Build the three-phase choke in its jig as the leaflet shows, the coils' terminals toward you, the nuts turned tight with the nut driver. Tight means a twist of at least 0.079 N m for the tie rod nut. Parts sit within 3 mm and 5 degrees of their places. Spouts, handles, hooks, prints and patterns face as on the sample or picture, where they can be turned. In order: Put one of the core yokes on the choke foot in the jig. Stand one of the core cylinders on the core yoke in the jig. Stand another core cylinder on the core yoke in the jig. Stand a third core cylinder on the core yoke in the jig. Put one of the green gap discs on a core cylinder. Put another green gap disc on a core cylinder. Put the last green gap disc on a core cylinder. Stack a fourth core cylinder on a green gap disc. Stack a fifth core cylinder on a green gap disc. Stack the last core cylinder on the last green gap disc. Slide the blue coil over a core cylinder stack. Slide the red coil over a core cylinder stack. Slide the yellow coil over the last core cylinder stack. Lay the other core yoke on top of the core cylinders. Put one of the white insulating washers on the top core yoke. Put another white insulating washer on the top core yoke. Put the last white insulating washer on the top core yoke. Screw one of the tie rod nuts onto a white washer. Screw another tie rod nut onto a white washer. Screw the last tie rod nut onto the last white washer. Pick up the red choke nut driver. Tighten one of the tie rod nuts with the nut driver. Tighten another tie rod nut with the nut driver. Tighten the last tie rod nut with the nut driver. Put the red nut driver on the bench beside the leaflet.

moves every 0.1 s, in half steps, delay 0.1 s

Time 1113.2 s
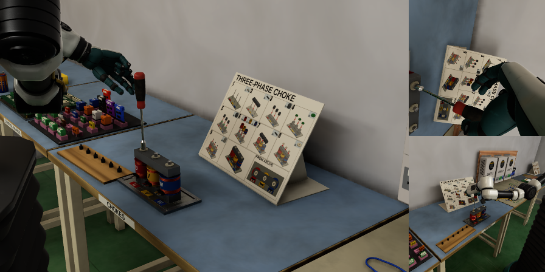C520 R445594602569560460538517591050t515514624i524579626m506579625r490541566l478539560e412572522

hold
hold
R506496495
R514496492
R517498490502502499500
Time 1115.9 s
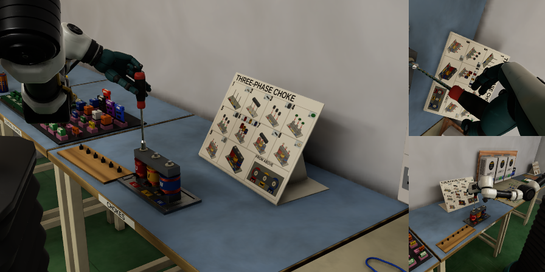C520 R455593598575551458534526591048t515515624i524578626m506578625r490541566l478539560e417576520

Rt500504500i500494500m500495500
Rt500504500i500494500m500495500
Ri500494500m500495500
Rt500504500i500494500m500495500
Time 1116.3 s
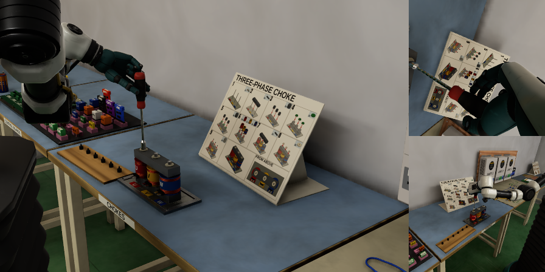C520 R455594598575551458534526591035t515520624i524570626m506571625r490541566l478539560e417576521

Rt500499500i500498500m500495500
Rm500495500
Rm500495500
Rm500495500
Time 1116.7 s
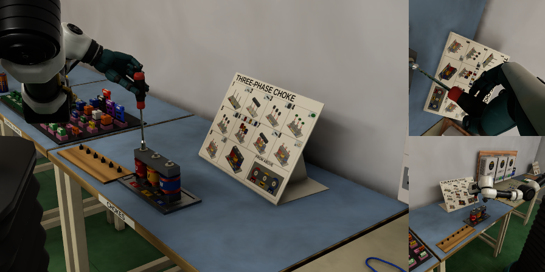C520 R455594598575551458534526591031t515520624i524567626m506565625r490541566l478539560e417576521

Rm500494500
Rt500507499i499495499m500497499
Rt501519496i499490497m499494496r500500497l501500498
Rt502529492i498486496m499490494
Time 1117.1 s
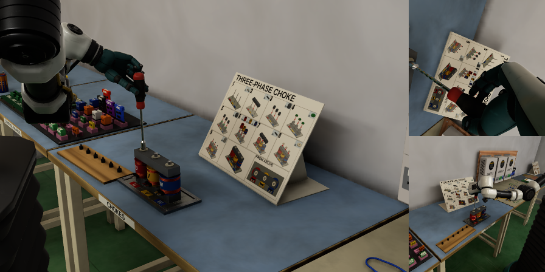C520 R455594598575551458534526591029t516519624i524566626m507561626r490541566l478539560e417576520

Rt502529491i498486495m499488493r500500497l501500497
Rt500520495i498489497m500491496r500500497
Rt500518496r500500497l501500497
Rr500500497
